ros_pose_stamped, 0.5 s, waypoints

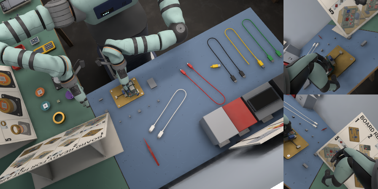R 467 -307 92, 0 0 -100, 100 -5 0, 15, tips 14 20 91, 14 59 92, 5 37 62. L 454 -133 22, -10 -10 -99, -99 -1 10, 13, tips 15 -21 90, 14 -57 91, 5 -37 62. Base. Camera 846 -132 1000, -29 5 -95, 46 88 -10
right_pose: {position: {x: 0.4667, y: -0.3069, z: 0.0923}, orientation: {x: 0.724, y: 0.690, z: -0.001, w: 0.002}}
right_gripper: {position: 0.0149}
right_thumb: {thumb_x: 0.0140, thumb_y: 0.0204, thumb_z: 0.0909}
right_index: {index_x: 0.0142, index_y: 0.0590, index_z: 0.0918}
right_middle: {middle_x: 0.0053, middle_y: 0.0369, middle_z: 0.0623}
left_pose: {position: {x: 0.4540, y: -0.1330, z: 0.0218}, orientation: {x: 0.710, y: -0.701, z: -0.001, w: 0.070}}
left_gripper: {position: 0.0134}
left_thumb: {thumb_x: 0.0145, thumb_y: -0.0210, thumb_z: 0.0903}
left_index: {index_x: 0.0143, index_y: -0.0572, index_z: 0.0912}
left_middle: {middle_x: 0.0052, middle_y: -0.0367, middle_z: 0.0620}
base: {forward: 0.0000, left: 0.0000, turn_left: 0.000}

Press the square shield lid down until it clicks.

right_pose: {position: {x: 0.4669, y: -0.3069, z: 0.0922}, orientation: {x: 0.724, y: 0.690, z: -0.002, w: 0.002}}
right_gripper: {position: 0.0152}
right_thumb: {thumb_x: 0.0140, thumb_y: 0.0203, thumb_z: 0.0909}
right_index: {index_x: 0.0142, index_y: 0.0591, index_z: 0.0917}
right_middle: {middle_x: 0.0053, middle_y: 0.0369, middle_z: 0.0624}
left_pose: {position: {x: 0.4703, y: -0.1254, z: 0.0286}, orientation: {x: 0.710, y: -0.700, z: -0.002, w: 0.070}}
left_gripper: {position: 0.0136}
left_thumb: {thumb_x: 0.0146, thumb_y: -0.0202, thumb_z: 0.0902}
left_index: {index_x: 0.0142, index_y: -0.0570, index_z: 0.0912}
left_middle: {middle_x: 0.0052, middle_y: -0.0361, middle_z: 0.0625}
base: {forward: 0.0001, left: -0.0001, turn_left: 0.000}
